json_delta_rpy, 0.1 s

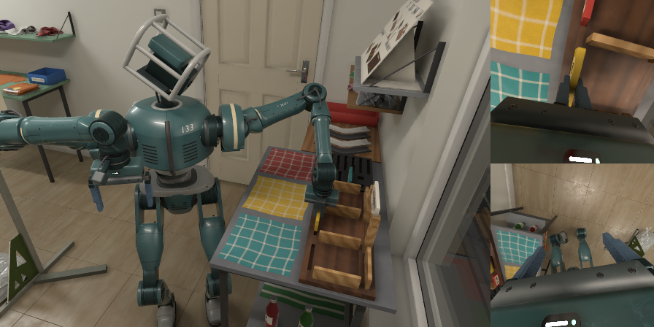R 403 -105 1101, 0 0 -100, 0 -100 0, 110. L 215 516 833, -18 9 -98, 45 89 0, 11. Base. Camera 1103 71 1629, -84 16 -52, 17 99 2

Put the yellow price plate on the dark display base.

{"left": {"position": {"x": 0.1, "y": -0.1, "z": -0.9}, "grip": 0.00}}
